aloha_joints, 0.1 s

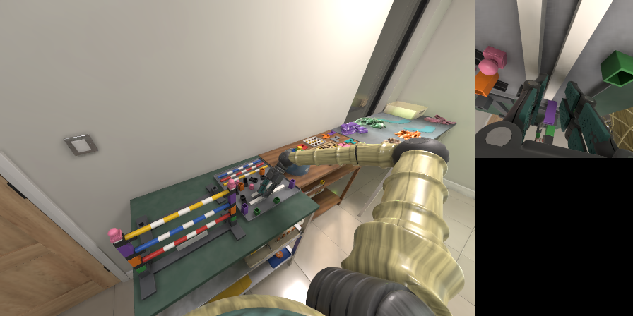R joints 125 78 27 99 -43 -59 -99, 596 -500 57, -3 62 -79, -100 -4 0, 30. Torso joints 680. Base. Camera 126 -47 746, 71 -41 -57, -51 -86 0
[2.182, 1.363, 0.473, 1.734, -0.756, -1.032, -1.721, 0.27, 0.680, 0.000, 0.000, 0.000]

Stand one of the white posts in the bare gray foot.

[2.149, 1.350, 0.473, 1.724, -0.737, -1.007, -1.749, 0.27, 0.680, 0.000, 0.000, 0.000]
